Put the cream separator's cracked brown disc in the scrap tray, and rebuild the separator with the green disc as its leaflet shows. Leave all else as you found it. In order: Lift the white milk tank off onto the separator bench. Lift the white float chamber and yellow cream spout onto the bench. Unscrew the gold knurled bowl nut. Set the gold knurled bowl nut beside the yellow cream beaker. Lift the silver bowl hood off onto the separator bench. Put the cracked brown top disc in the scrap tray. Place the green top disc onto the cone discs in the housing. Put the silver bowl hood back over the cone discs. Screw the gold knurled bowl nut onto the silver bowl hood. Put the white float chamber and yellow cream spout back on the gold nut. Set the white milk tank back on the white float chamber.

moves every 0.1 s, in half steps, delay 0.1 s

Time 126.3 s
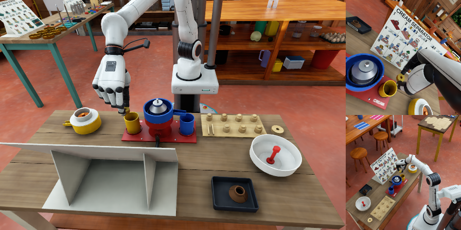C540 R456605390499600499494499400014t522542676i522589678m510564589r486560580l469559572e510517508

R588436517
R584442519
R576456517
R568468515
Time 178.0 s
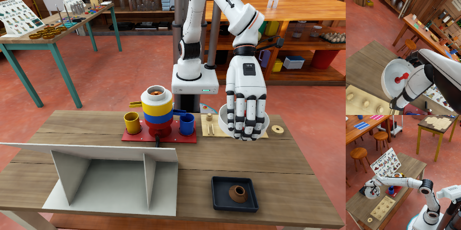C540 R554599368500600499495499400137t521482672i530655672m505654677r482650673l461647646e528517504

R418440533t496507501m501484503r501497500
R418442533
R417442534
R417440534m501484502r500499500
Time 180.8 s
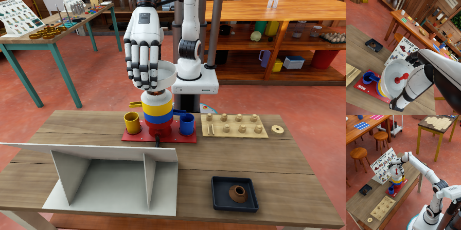C540 R484574396500600500495500400137t521481672i530654672m506653678r482649672l461647646e522514524

hold
hold
R497506501
R496512500
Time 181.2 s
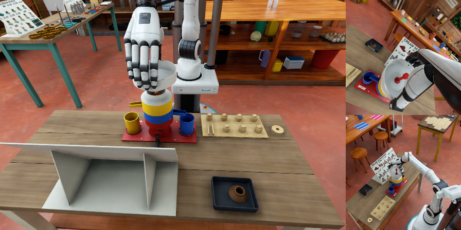C540 R484574396500600500495500400137t521481672i530654672m506653678r482649672l461647646e522514524

R496518500
R497518501
R499516502
R501510503
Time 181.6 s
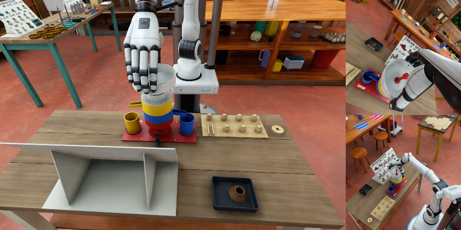C540 R483578396500600500495500400137t521481672i530654672m506653678r482649672l461647646e522514524

R501504503
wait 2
Rt499504501i499497501m500492501
Rt499500500i500500501m500500501r500500501
Rt500499499i500501499m500501499r500501500l500501499
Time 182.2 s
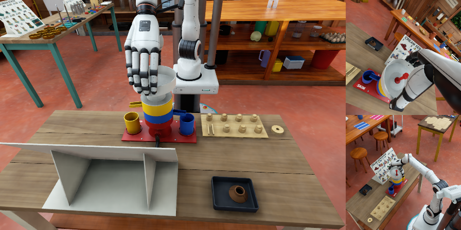C540 R483579396500600499495499400137t522480671i530655672m506654678r482649673l461647646e522514524

R499496502t500498499i500501499m500501499r500502499l500502499
R499486502t500498498i500502497m500502498r500503499l500504497
R499472502t497498498i500503497m500503498r500503498
R498452503t504491495i500511492m500511492r500511493l500510493
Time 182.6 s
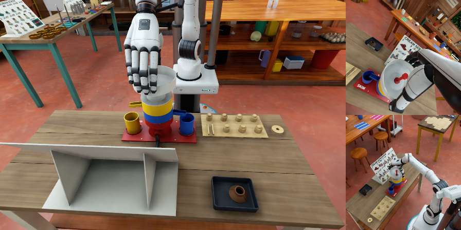C540 R483577396500600500495500400137t521477669i530657669m506656676r482652672l461647646e522514524

R495436509t499484493i500518488m500515487r500520486l498522483
R486438524t501481488i500522483m500519483r500523483l496526478
R472452544t498480484i500517485m500517482r500520482l495523477
R457470565t500487487r500510489
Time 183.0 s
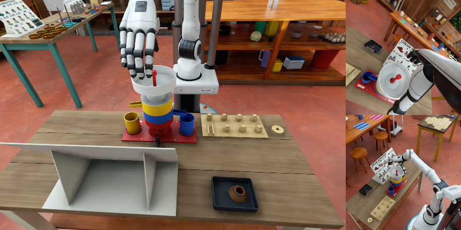C540 R479565401500600499495499400137t522455657i530680651m506677657r482677653l458673624e523514527

R449484579i500504496m500509491r500508491l498506492
R443490587t500497497m500505496r500506494l499503496
R446490584r500504496
R449492579
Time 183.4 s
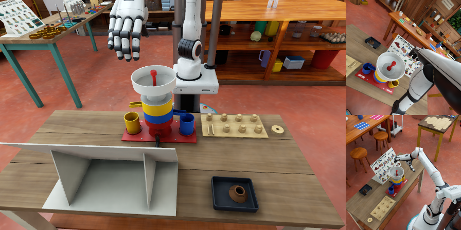C540 R468561419500600498495498400137t522448649i530684648m506685648r482686643l456679616e528514533

R455492568
R463494555
R469496544
R481498528
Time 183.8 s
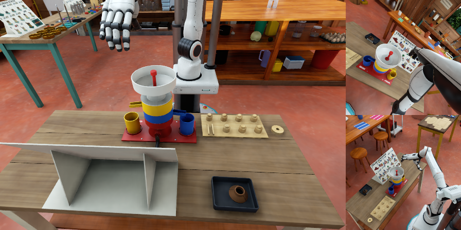C540 R459560432500600498495498400137t522447649i530684648m505685648r482686643l456680615e531515534

R488498516
R495500509
R498500503
hold
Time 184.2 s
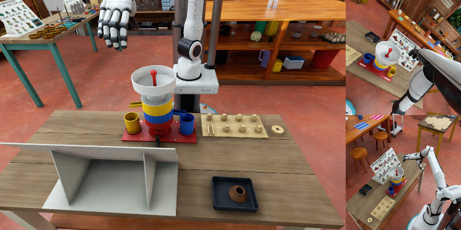C540 R458560434500600500495500400137t522447649i530684648m505685648r482686643l456680615e531515534

hold
hold
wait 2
R501500498
hold
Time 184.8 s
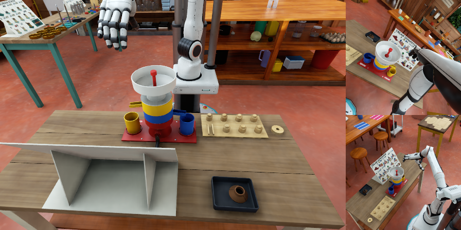C540 R458560434500600500495500400137t522447649i530684648m505685648r482686643l456680615e531515534

hold
hold
hold
hold
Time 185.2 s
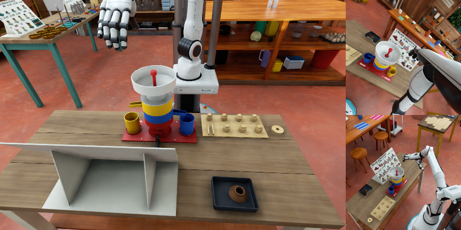C540 R458560434500600500495500400137t522447649i530684648m505685648r482686643l456680615e531515534

hold
hold
hold
hold
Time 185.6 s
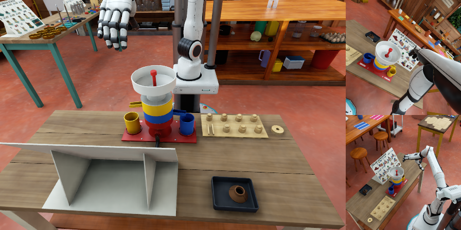C540 R458560434500600500495500400137t522447649i530684648m505685648r482686643l456680615e531515534

done
